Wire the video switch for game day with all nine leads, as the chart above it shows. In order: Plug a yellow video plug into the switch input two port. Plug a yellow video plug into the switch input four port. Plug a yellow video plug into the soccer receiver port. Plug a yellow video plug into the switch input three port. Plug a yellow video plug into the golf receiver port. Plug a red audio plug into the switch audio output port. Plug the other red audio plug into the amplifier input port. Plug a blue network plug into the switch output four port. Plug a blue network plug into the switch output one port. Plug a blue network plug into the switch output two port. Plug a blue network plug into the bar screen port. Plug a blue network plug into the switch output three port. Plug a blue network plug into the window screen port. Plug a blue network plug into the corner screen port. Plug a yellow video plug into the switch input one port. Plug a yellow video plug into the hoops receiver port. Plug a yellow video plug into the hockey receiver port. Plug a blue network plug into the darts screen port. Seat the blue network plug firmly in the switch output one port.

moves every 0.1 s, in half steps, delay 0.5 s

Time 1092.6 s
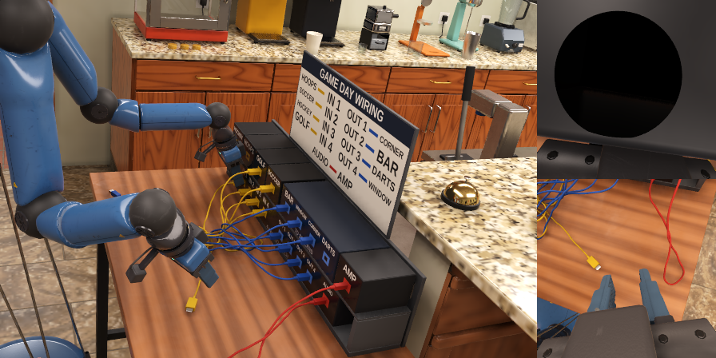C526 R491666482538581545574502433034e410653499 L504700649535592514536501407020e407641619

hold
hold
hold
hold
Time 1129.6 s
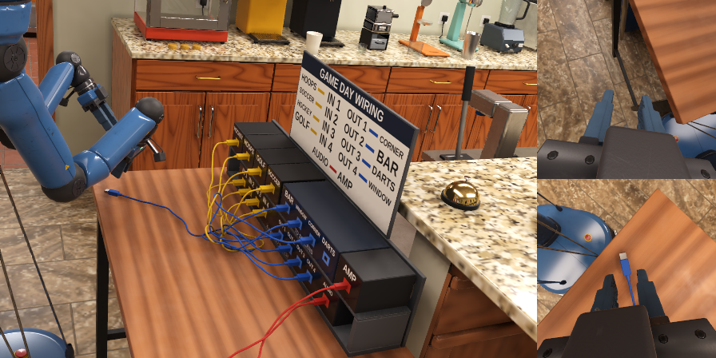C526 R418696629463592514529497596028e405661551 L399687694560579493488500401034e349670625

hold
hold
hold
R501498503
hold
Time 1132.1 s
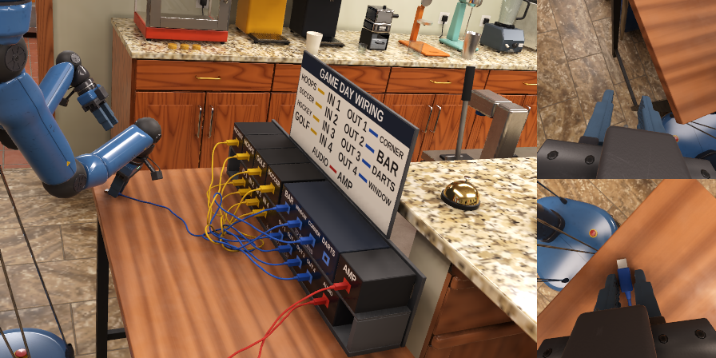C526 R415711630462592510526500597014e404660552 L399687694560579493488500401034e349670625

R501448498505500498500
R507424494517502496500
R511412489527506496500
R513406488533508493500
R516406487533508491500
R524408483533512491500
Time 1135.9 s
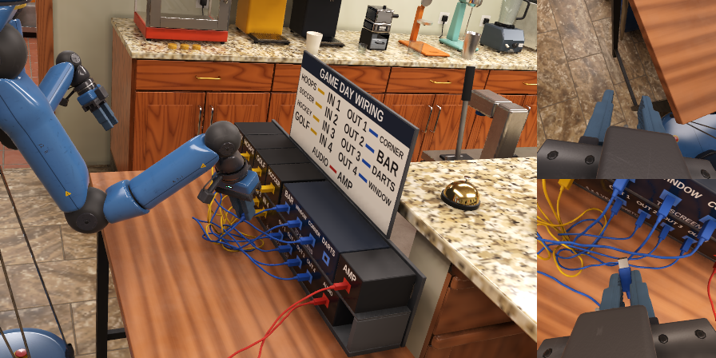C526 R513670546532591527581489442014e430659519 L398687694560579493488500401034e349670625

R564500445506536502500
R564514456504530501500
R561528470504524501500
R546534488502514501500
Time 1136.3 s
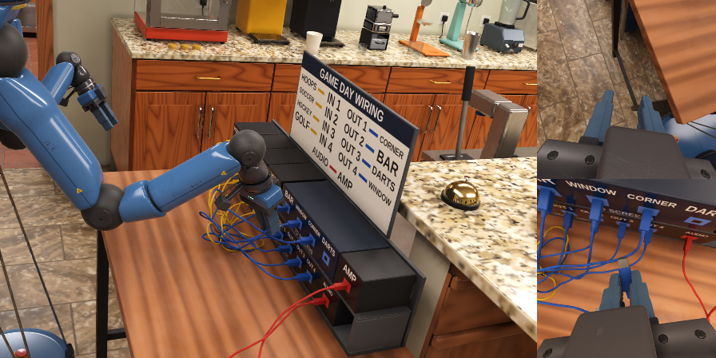C526 R528670534535591521562495422014e439654516 L399687694560579493488500401034e349670625

R530532501
R513518505
hold
hold
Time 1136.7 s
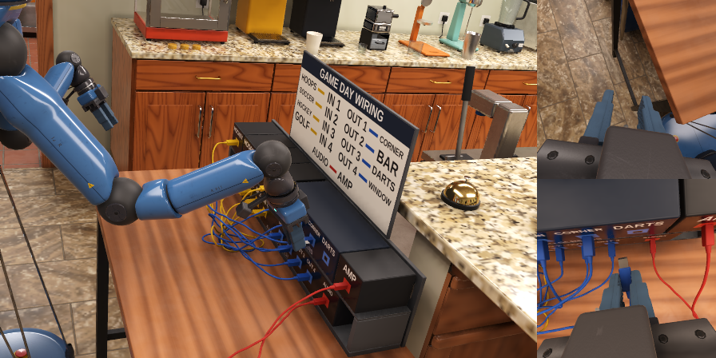C526 R542672523537592516540500408014e447647513 L398687693560579493488500401034e349670625

R500500500
hold
hold
R503500503500502500500
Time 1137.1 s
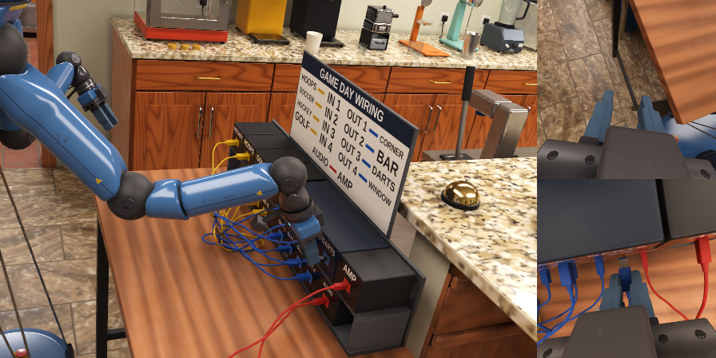C526 R548677522537592515536500407014e449646513 L399687694560579493488500401034e349670625

R505502504
R507502503
R509500504
R511498504
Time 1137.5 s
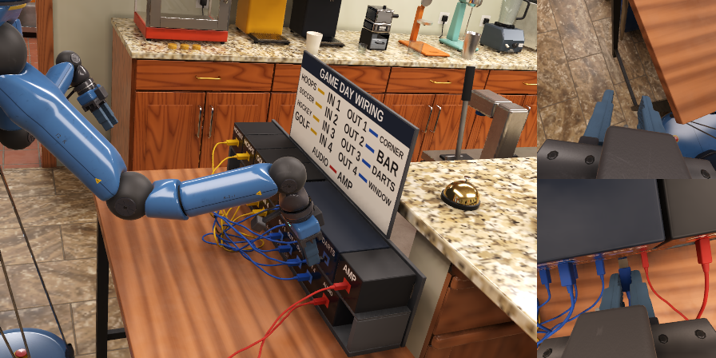C526 R548677522537592515536500407014e449645513 L399687694560579493488500401034e349670625

R511498504
R513500505
R515500506
R515500506
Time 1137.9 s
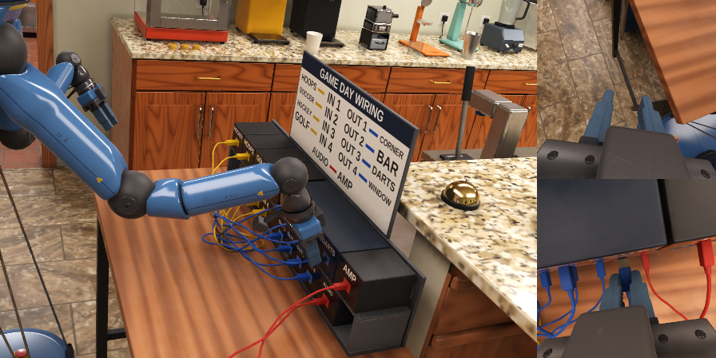C526 R549678523537592514536500407014e450644514 L398687694560579493488500401034e349670625

R518500505
R521502506
R523502507
R523502507
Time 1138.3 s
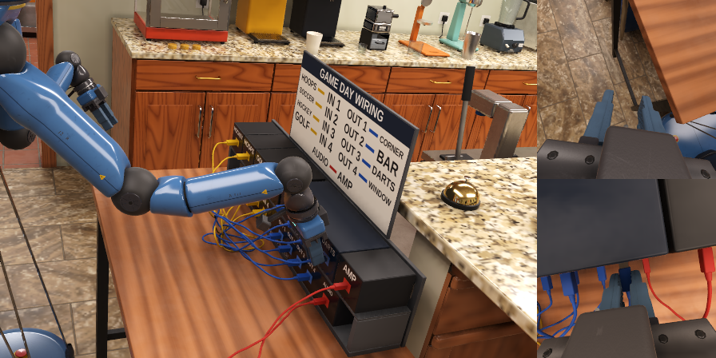C526 R551678524537592514536500407014e452642514 L398687693561579493488500401034e349670625

R527502508
R531502510
R534502511
R508508501500500500500
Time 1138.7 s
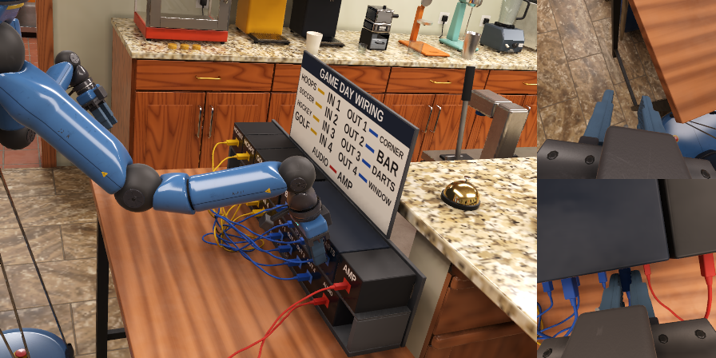C526 R552678524536592514536500407014e454640514 L398686693561579493488500401034e349670625

hold
hold
hold
hold
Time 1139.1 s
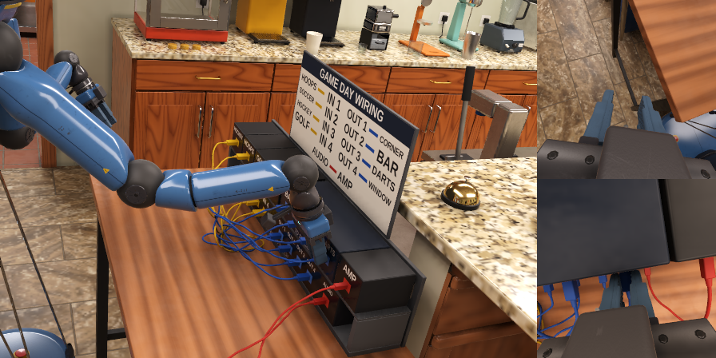C526 R552677524534593514536500407014e455639515 L397686693561579493488500401034e349670625

R511508504500500500500
hold
R507508503
R502508501500500500514
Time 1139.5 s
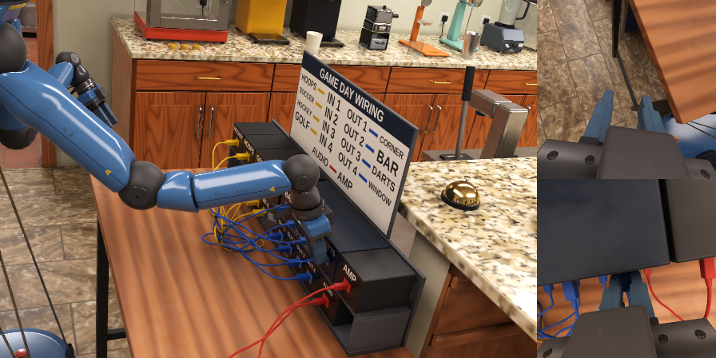C526 R552677524534593513536500407014e455639515 L398687694561579493488500401034e349670625

hold
hold
hold
hold
hold
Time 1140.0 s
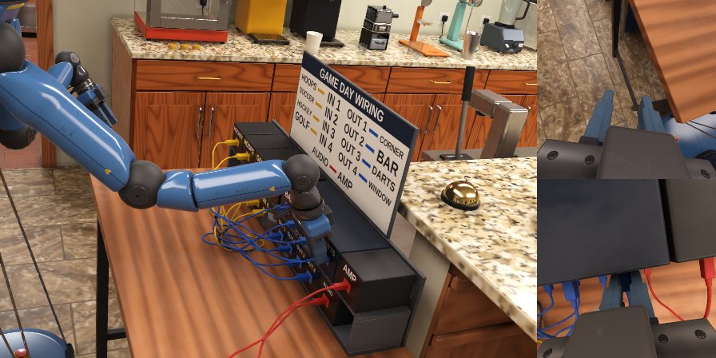C526 R552677524534593513536500407014e454640515 L398687694561579493488500401034e349670625

R498498499
R489482496
R478462491501500498506
R454460480500494496500
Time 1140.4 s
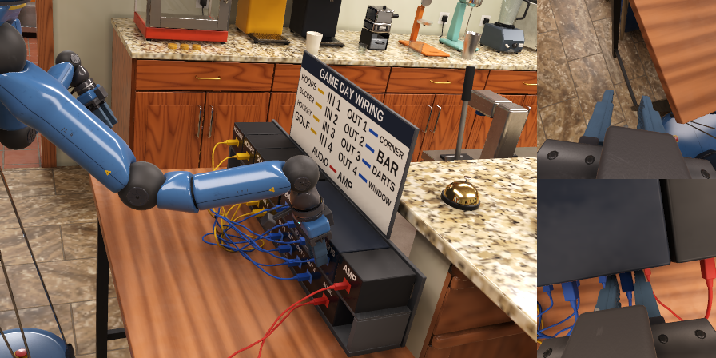C526 R552679524533593513536501407028e454640515 L398687694560579493488500401034e349670625

R429470468499488491500
R413482460501484487500
R407490458501482487500
R406494455501482487500
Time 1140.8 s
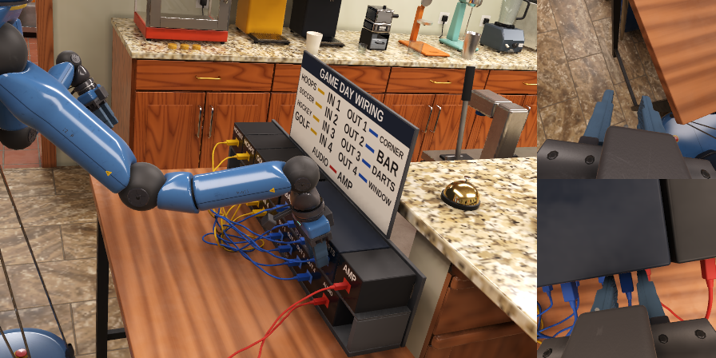C526 R550675523534593514536500407028e453641514 L399687694560579493488500401034e349670625

R405496457501482485500
R405498457501480485500
R407496458501480485500
R405496457503480486500
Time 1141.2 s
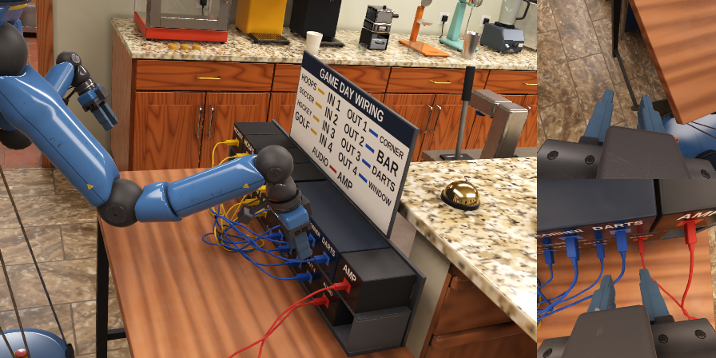C526 R535670517540590517544497410034e438654510 L399687694560579493488500401034e349670625

R405496457503480486500
R406496455503480486500
R406496455505480487500
R411508459505482491500
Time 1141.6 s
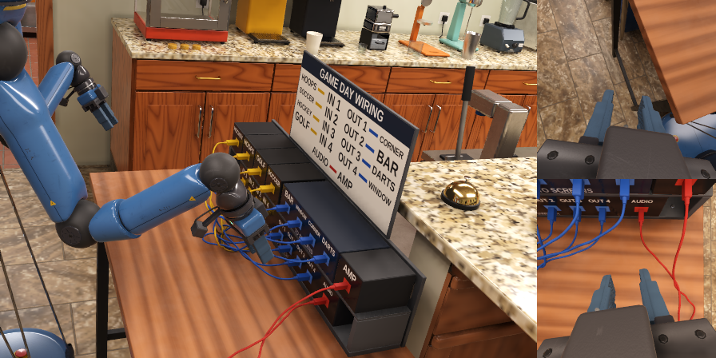C526 R512668506548584525557491419034e419664506 L399687694560579493488500401034e349670625

R419524465507484498500
R441546475507488509500
R467564485507494520500
R483562494507498522500
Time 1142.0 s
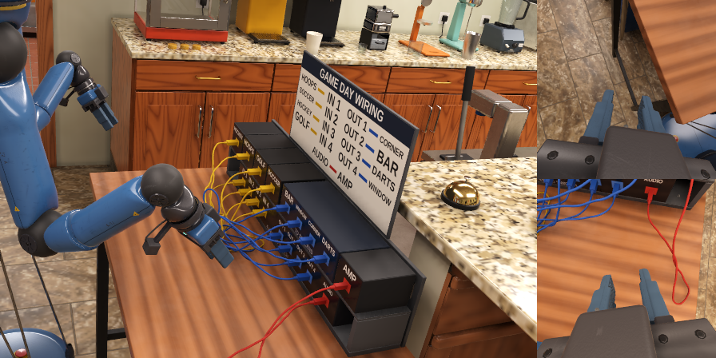C526 R493667498552579533567487426034e402669505 L398687693560579493488500401034e349670625

R490548494504500517500
R493528497503500510500
R496508499500500504500
R498500499
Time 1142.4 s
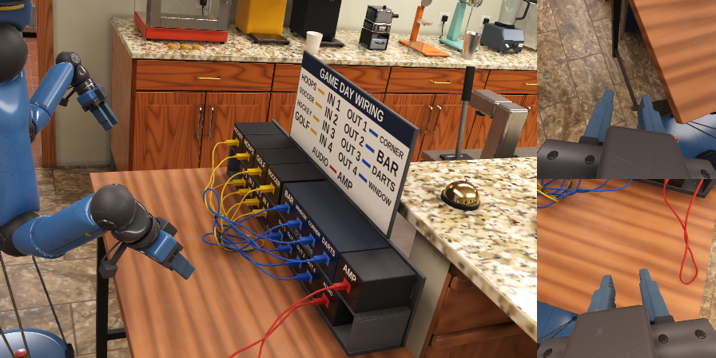C526 R478674491547578542574492433034e395670506 L398687694561579493488500401034e349670625

hold
hold
hold
hold
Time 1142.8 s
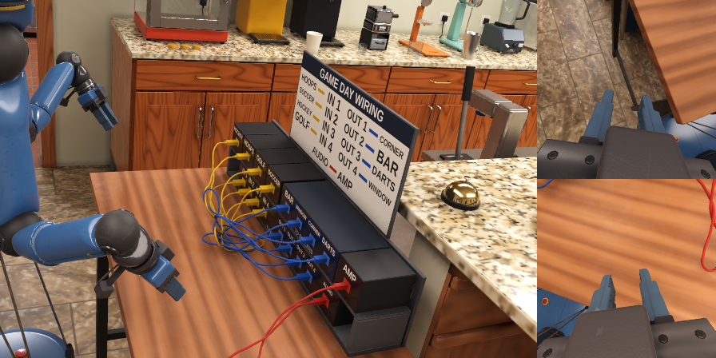C526 R476683490538581545574502433034e395670506 L399687693560579493488500401034e349670625

R499500497
hold
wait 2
R503478503498500493494
R507454509498500484500
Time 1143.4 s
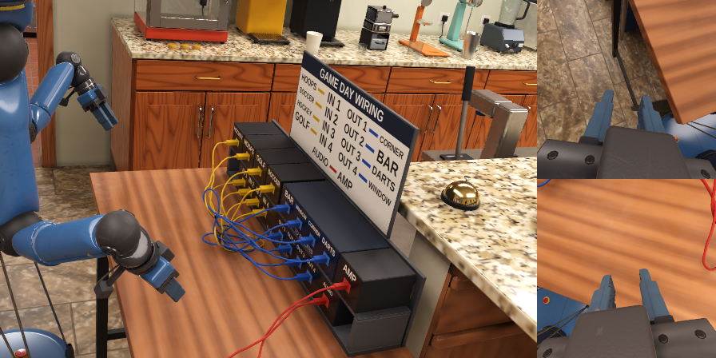C526 R476683490538581545574502433034e395670506 L399687694560579493488500401034e349670625

R514434520496502477500
R521426534495504474500
R532446555496508481500
R543476577500510494500
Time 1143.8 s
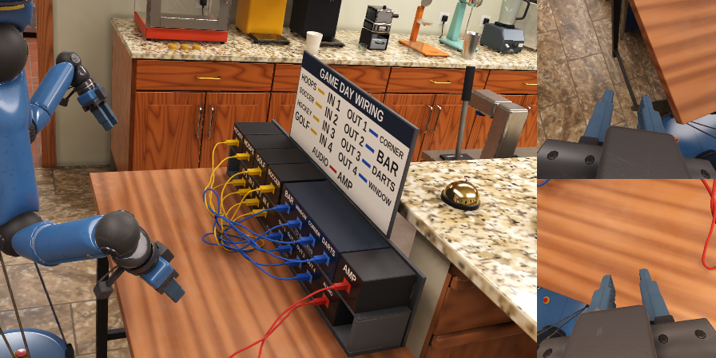C526 R476682490539580545574500433034e395670506 L399687693560579493488500401034e349670625

R548494587504512501500
R550502588506514502500
R548504587506514502500
R547504589503514503500
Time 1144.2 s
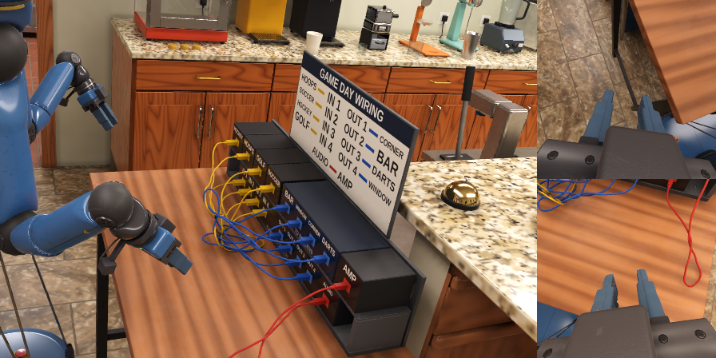C526 R482668500554574540570486430028e394670508 L398687693560579493488500401034e349670625

R547502589503516503500
R547502589505516504500
R547504589505514504500
R550504588506514502500
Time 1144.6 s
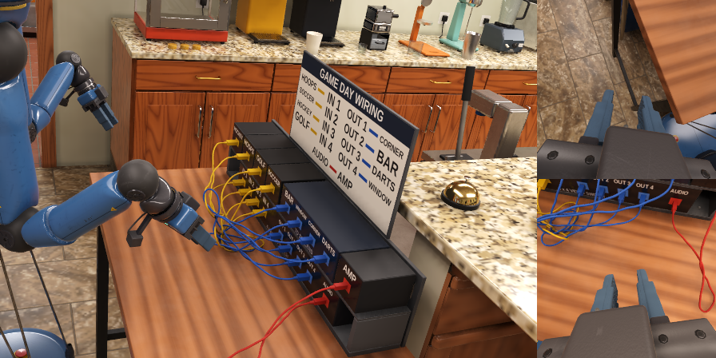C526 R492668517556574537564489424028e395670511 L399687694560579493488500401034e349670625

R550504588506514502500
R548504587505514504500
R548502587505514504500
R548504587504514501500
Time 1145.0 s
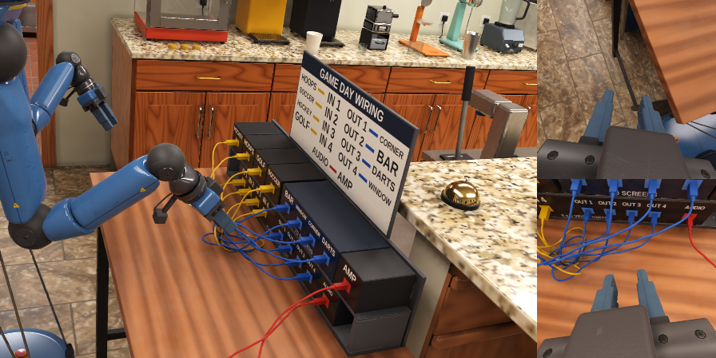C526 R502668537558575532555493417028e402669514 L398687694560579493488500401034e349670625

R544516581504514501500
R537532572504512501500
R526550551504508501500
R514564529502504501500
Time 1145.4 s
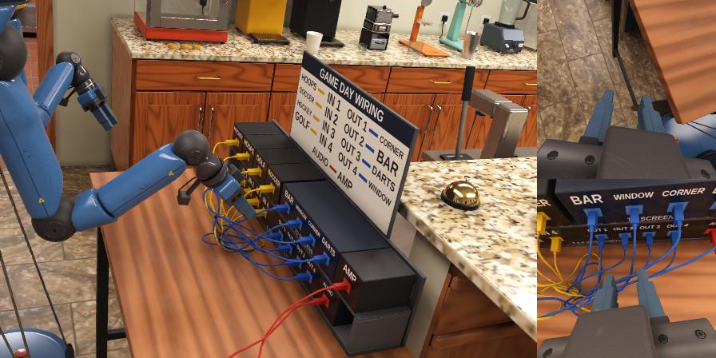C526 R513669557560575529546498411028e413667521 L398687693560579493488500401034e349670625

R508568514500502500500
R503568510500502500500
R502558507
R500542504
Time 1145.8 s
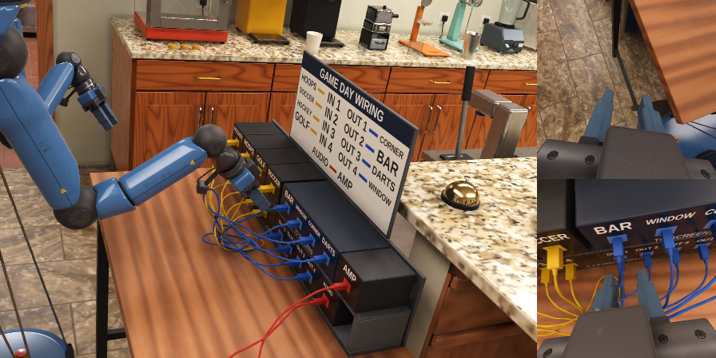C526 R521677573561575525537501407028e418664528 L399687694560579493488500401034e349670625

R499522502
hold
hold
hold
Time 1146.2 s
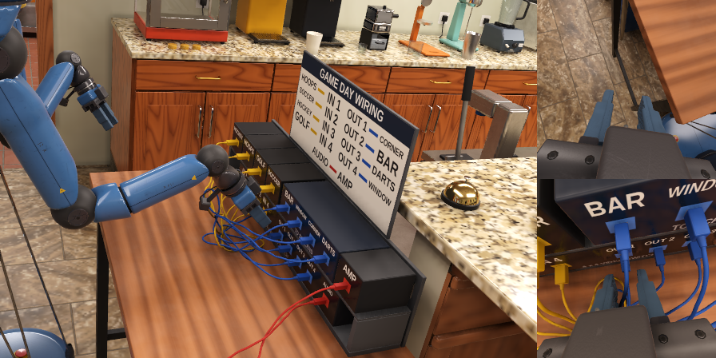C526 R522690575561575524536501407028e416665528 L398687693560579493488500401034e349670625

R503502499
R506504500
R507506503
R507506503501502498500
R507506503
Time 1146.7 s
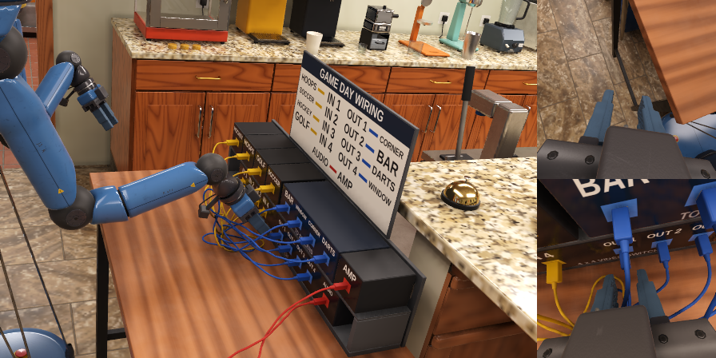C526 R522693576561575524536501407028e416665527 L398687694560579493488500401034e349670625

R506506502500500500500
R507506503
R507508503
R507506503
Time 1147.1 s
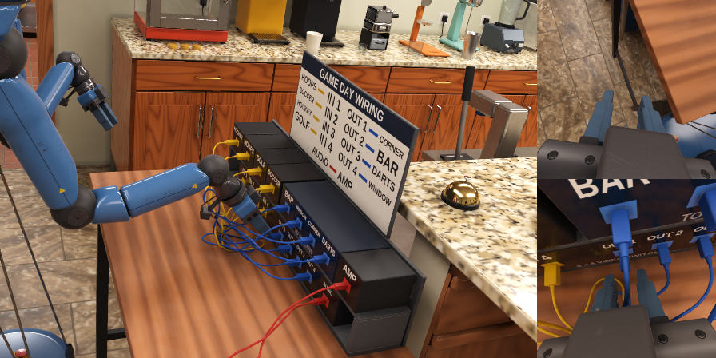C526 R524694576562575524536500407028e416664528 L399687694560579493488500401034e349670625

R507506503
R507506503
R506506500
R506506500
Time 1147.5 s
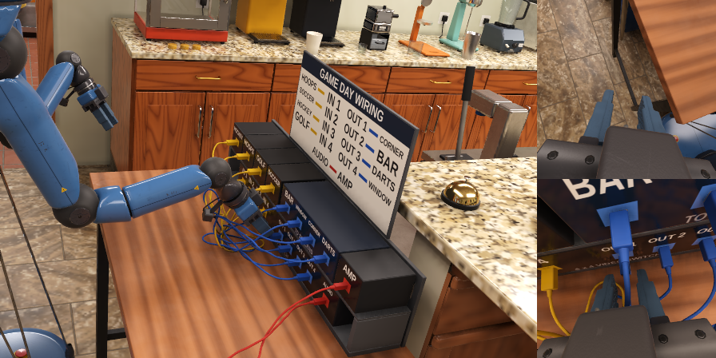C526 R525696577562575524536500407028e418664528 L398687694560579493488500401034e349670625

R507508503
R507506503
R507506503501500498500
R507506503
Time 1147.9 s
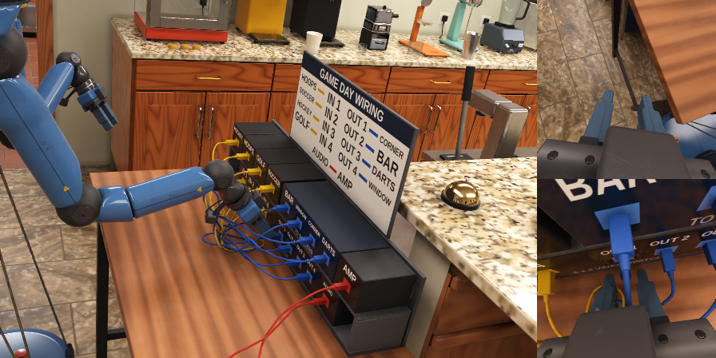C526 R527697577562575524536500407028e419663529 L399687694560579493488500401034e349670625

R507506503
R507506503
R507508503
R506506502
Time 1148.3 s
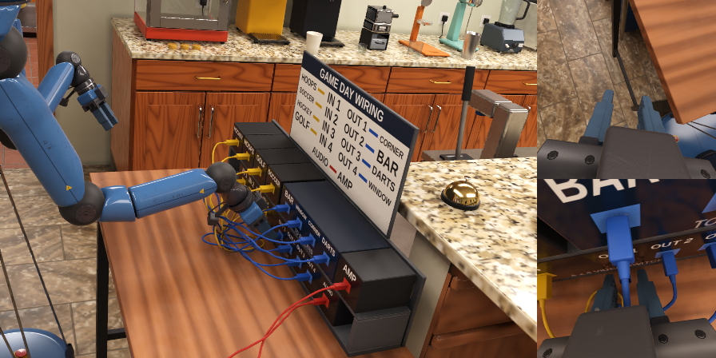C526 R529699578562574524536501407028e420663529 L399687694560579493488500401034e349670625

hold
R502500501
R502500501500500500472
hold
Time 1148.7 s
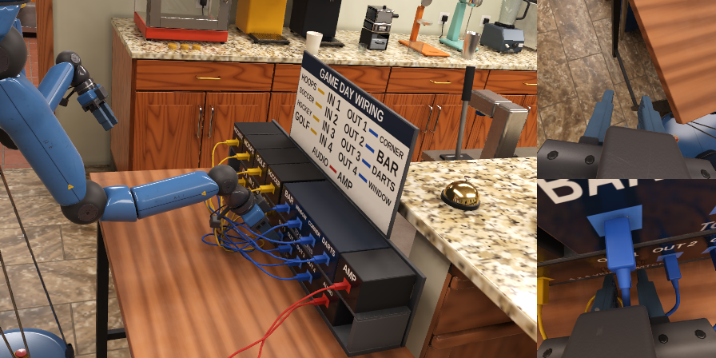C526 R530700578563574524536501407028e421662530 L398687693560579493488500401034e349670625

hold
hold
hold
hold
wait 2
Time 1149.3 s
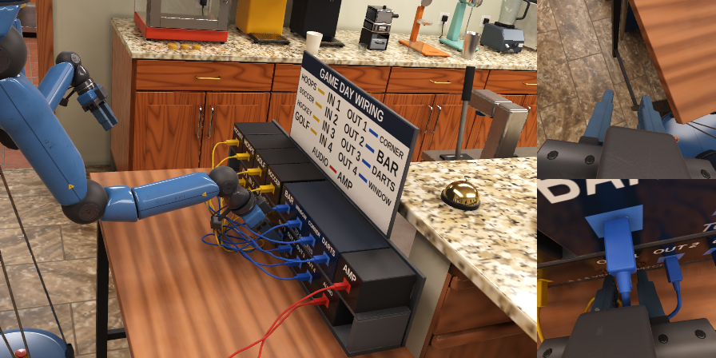C526 R530701579563574525536501407015e421662530 L398687693560579493488500401034e349670625

R504500500
R508500501
R512500502
R516500502
R520500503
R524500505
R526500506
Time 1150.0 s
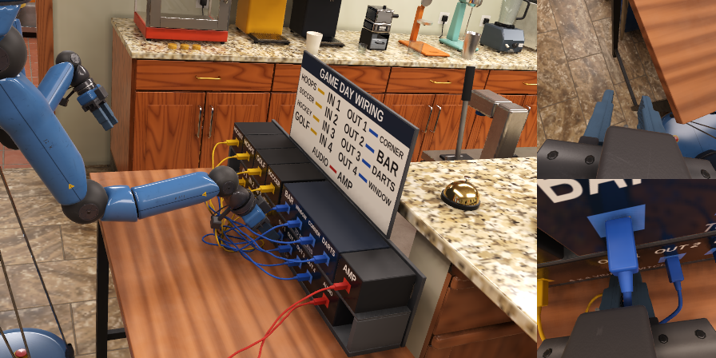C526 R530701579563574525536501407014e422662530 L398687693561579493488500401034e349670625

R529500507
R531500508
R508508501499500502500
hold
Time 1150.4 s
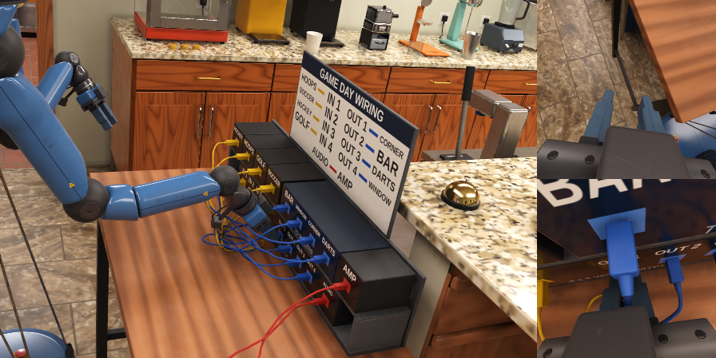C526 R531701579562575525536501407014e423661531 L398686693561579493488500401034e349670625

R507508503
hold
hold
hold
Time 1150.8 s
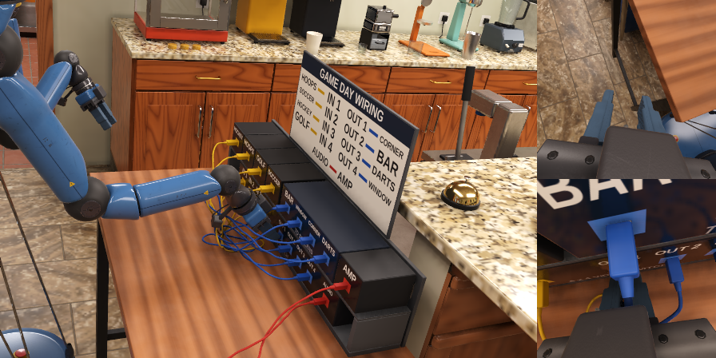C526 R531701579562575524536501407014e423661531 L398687693561579493488500401034e349670625

hold
R504506501
R502506501499500502514
R500506500
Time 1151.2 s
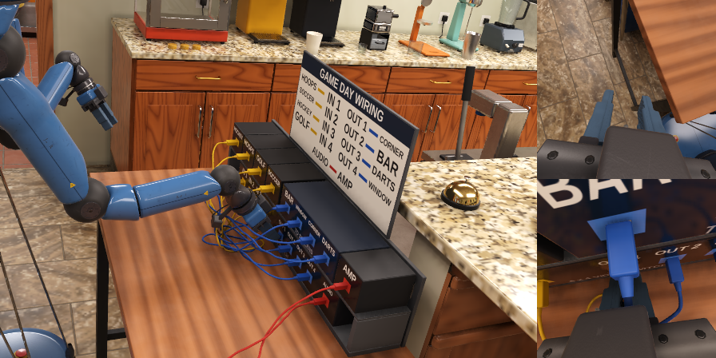C526 R531701579562575524536501407014e423661531 L398686693561579493488500401034e349670625

hold
R500506500499500502500
hold
hold
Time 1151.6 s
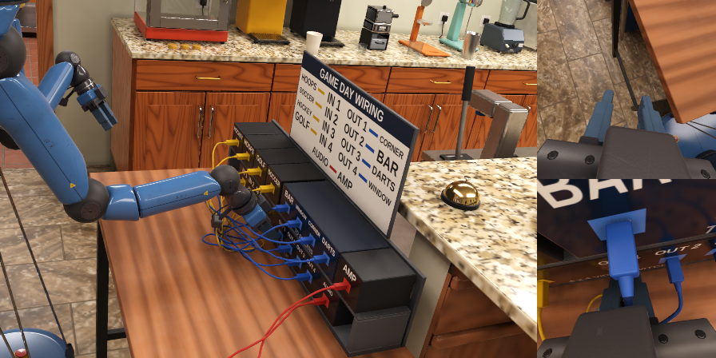C526 R531701579562575524536501407014e422661530 L398687693561579493488500401034e349670625

R498500499
R483486494
R466470487
R453456482
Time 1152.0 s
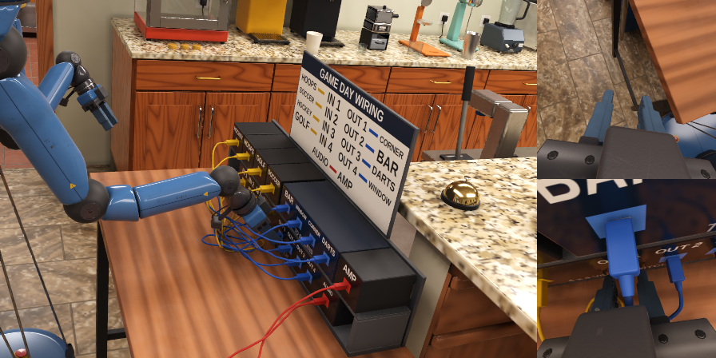C526 R531701579562575524536501407028e422661530 L398687694560579493488500401034e349670625

R448444480
R451428477
R458412475500498500506
R468408466500496500500
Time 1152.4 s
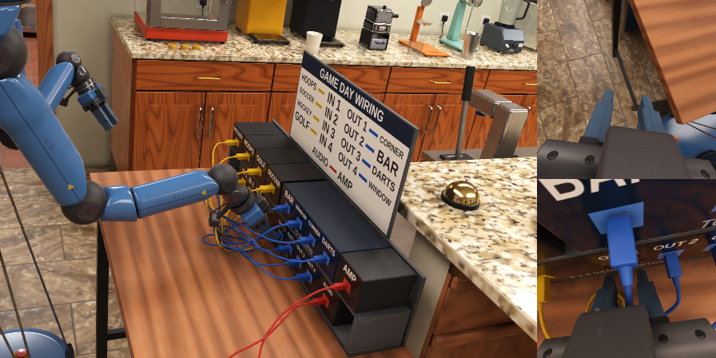C526 R527698578561575524536501407028e419663529 L399687694560579493488500401034e349670625

R473414453498492499500
R468446432496488499500
R460480410494486498500
R455496401495484496500
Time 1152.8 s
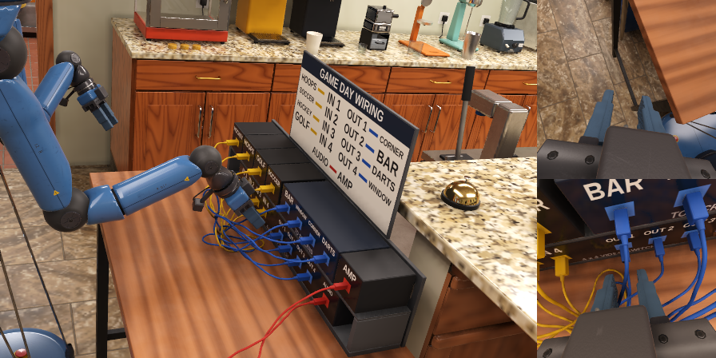C526 R516682573561575525536501407028e412666526 L398687694561579493488500401034e349670625

R455498401495484496500
R454498401493484495500
R456500402494484493500
R456502404496484494500
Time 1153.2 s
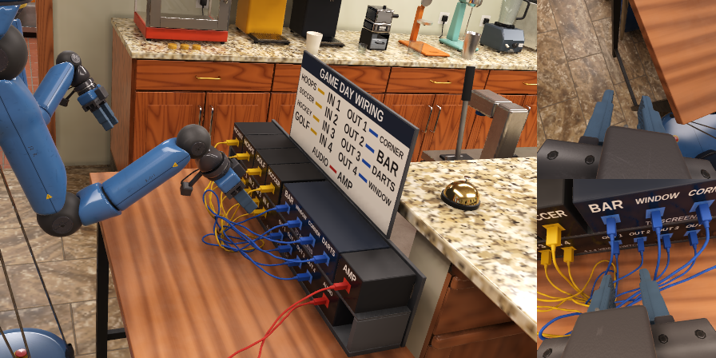C526 R507670555560575528545498411034e408668520 L399687694560579492488500401034e349670625

R455500401495484496500
R455500401493484495500
R455500401496484494500
R455500401496484494500
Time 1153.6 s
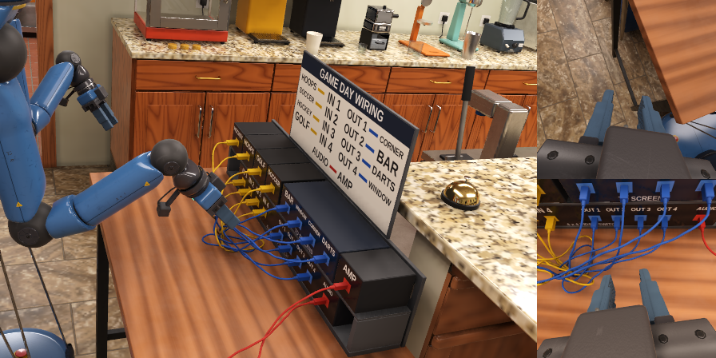C526 R498670536559574533555493417034e397670514 L398687693561579493488500401034e349670625

R456502402495486496500
R459514407497486501500
R463530417500488506500
R477552444501492515500
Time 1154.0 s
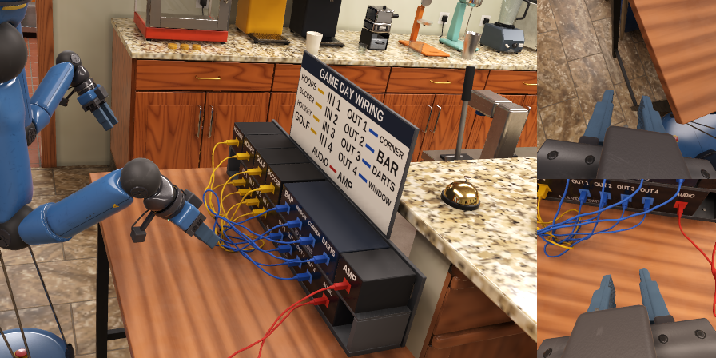C526 R487670511558572538565487426034e390671512 L398687694561579493488500401034e349670625

R488568470504496523500
R493562484504498523500
R495544492502500518500
R497524497
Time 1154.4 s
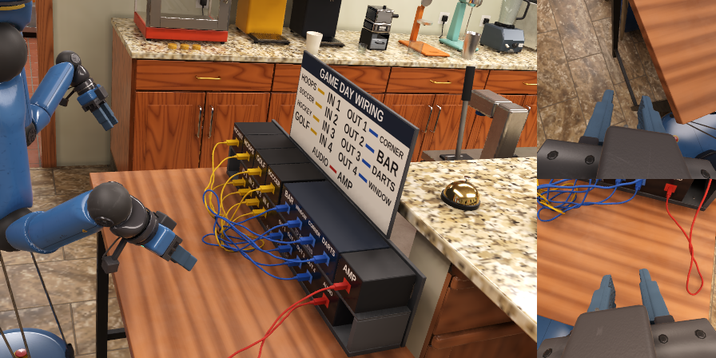C526 R478673494554572543572486432034e391671509 L398687694561579493488500401034e349670625

hold
hold
hold
hold
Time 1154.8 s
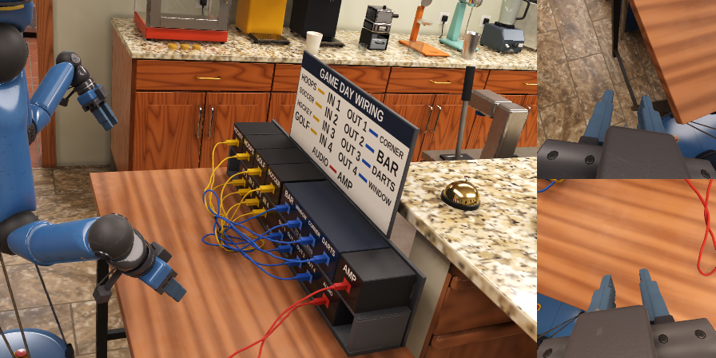C526 R476685490541579546575499433034e393670507 L399687694560579493488500401034e349670625

hold
hold
hold
hold
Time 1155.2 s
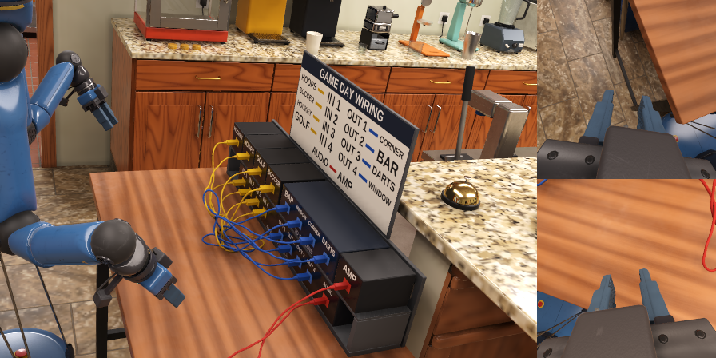C526 R476686490541579546575500433034e393670507 L398687694560579493488500401034e349670625

hold
hold
hold
hold
